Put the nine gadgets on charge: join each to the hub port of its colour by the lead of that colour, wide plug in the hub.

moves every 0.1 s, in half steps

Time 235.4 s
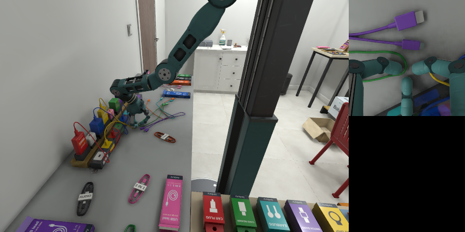C531 R451643460501600500404501474020t500482637i516509636m484509637e493559441

R502510498t500503500i498499500m503498500
R500504500t500505500i496497500m505497500
Rt500505500
Rt500505500i496498500m504497500
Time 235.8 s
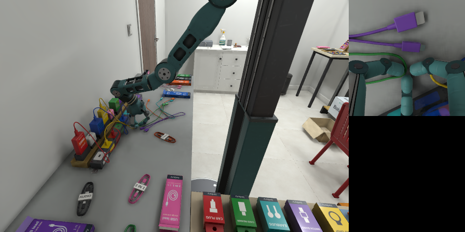C531 R451643460500600500404500474010t500487636i512507636m489507636e493559441

Rt500504500i496498500m504498500
Rt500504500i496498500m504498500
Rt500504500i496498500m504498500
Rt500504500i496498500m504498500
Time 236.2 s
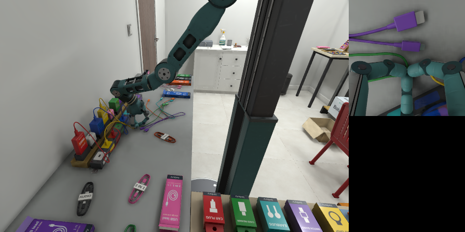C531 R451643460500600500404500474003t500491637i509505637m491505637e493559441

Rt500505500i496497500m505497500
Rt500501499i495497499m501500499
Rt500503498i497498498m503498498
Rt500506495i493496494m508496494
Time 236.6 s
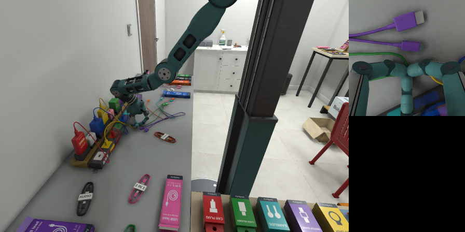C531 R451643460500600500404500474003t500491637i508505638m491505638e493559441

Rt500509494i489494491m512493491
Rt500510493i488493490m513493490
hold
hold
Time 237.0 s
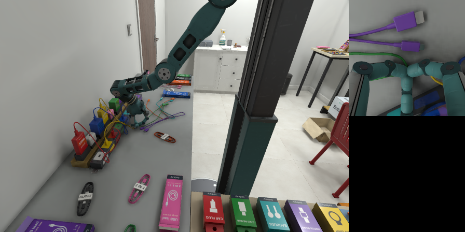C531 R451643460500600500404500474001t500492637i508505637m492505637e493559441

hold
hold
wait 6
R506488504500464500500
R510474505500430500500
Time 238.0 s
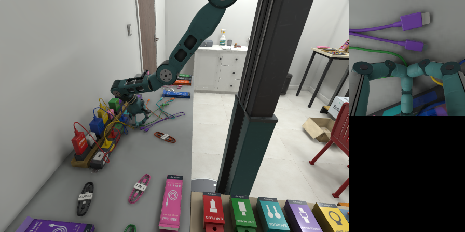C531 R452642460500600500409500459001t500492637i508505637m492505637e494560440

R512468507500416500500
R510464507500422500500
R513448511500430500500
R515430515500438500500
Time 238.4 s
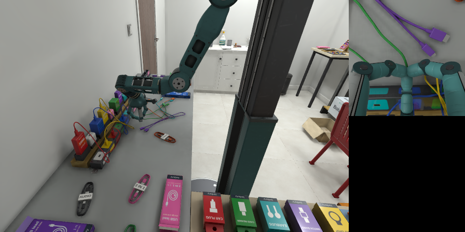C531 R454632462500600500443500418001t500492637i508505637m492504637e507567436

R517422519500448500500
R517422523500456500500
R520426529500466500500
R522430535500472500500
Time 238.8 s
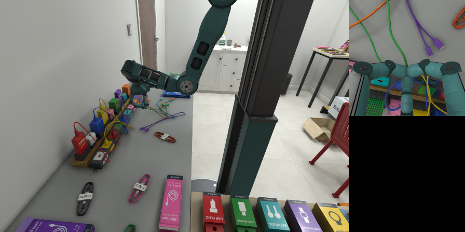C531 R458616467500600500469500405001t500492637i508505637m492504637e515570435

R524434541502476498500
R525436545504480498500
R527436545508484498500
R526436543512488497500
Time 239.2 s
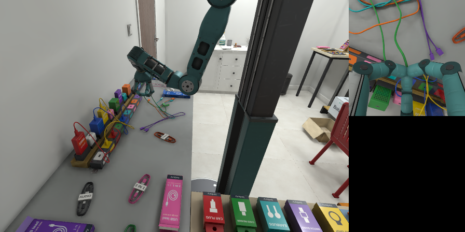C531 R463603476501600504482504402000t500492637i508505637m492504637e518570437

R526438543518492497500
R527440547520496497500
R531442548520498495500
R531444552516500497500
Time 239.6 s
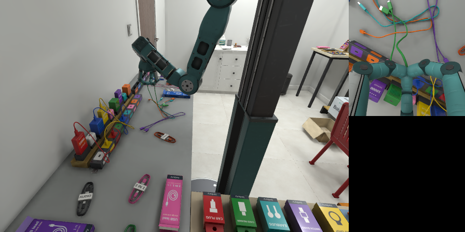C531 R469591486503599517485517403000t500492637i508504637m492504637e518570438

R533446554512502497500
R535446556
R537446554504500498500
R535448552504500500500
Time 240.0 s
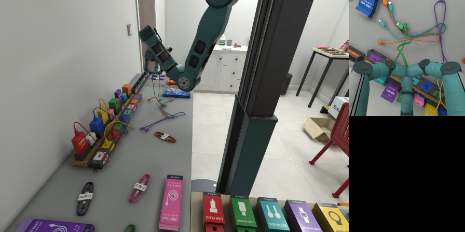C531 R477579498504598521485521403000t500492637i508504637m493504637e516569443

R533444548510500499500
R530440542514500497500
R526432531520500497500
R523426523522500495500
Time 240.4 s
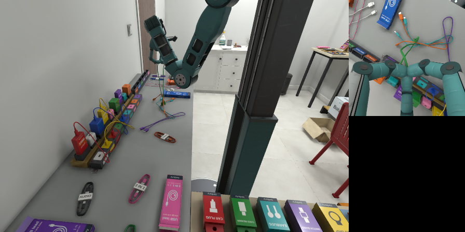C531 R483566506505595531485531406000t500492637i508504637m493504637e513567447

R521420517522502495500
R519420513518504497500
R517430509512504499500
R515442509506504500500
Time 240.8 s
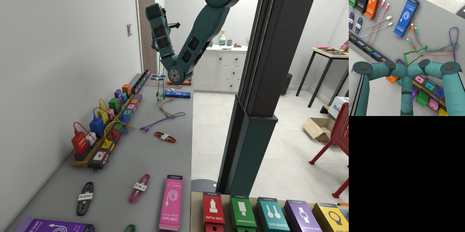C531 R486552508507591541484541410000t500492637i508504637m493504637e507564451

R512456507502506498500
R508468506
R504482502
hold
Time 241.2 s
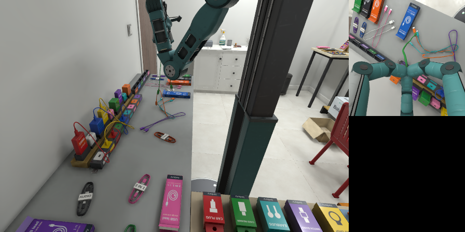C531 R488545510509591541482542411000t500492637i508504637m493504637e502561455

hold
hold
hold
hold
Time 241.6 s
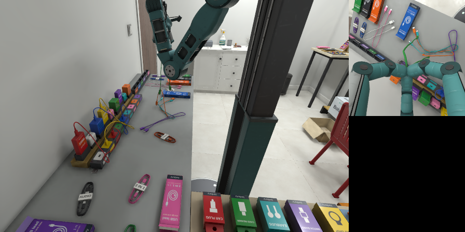C531 R488545510509591541482542411000t500492637i508504637m493504637e502561455

hold
hold
hold
R500500500
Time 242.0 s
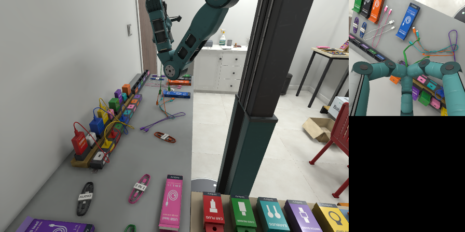C531 R488545510509591541482542411000t500492637i508504637m493504637e502561455

hold
hold
hold
hold
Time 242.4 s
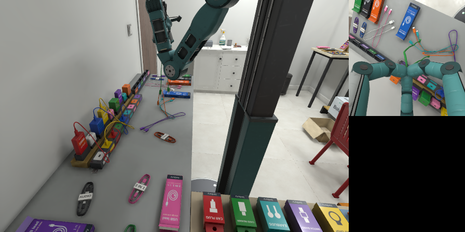C531 R488545510509591541482542411000t500492637i508504637m493504637e502561455

hold
hold
hold
hold
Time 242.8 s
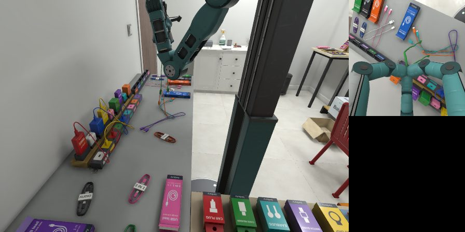C531 R488545510509591541482542411000t500492637i508504637m493504637e502561455

hold
hold
hold
hold
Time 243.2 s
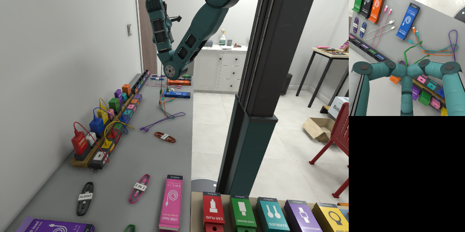C531 R488545510509591541482542411000t500492637i508504637m493504637e502561455

hold
hold
hold
hold
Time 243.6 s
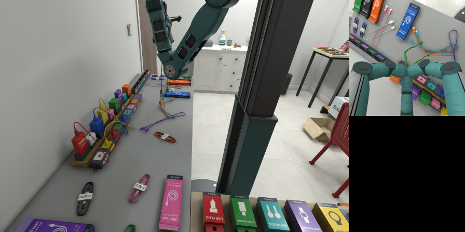C531 R488545510509591541482542411000t500492637i508504637m493504637e502561455

hold
hold
hold
hold
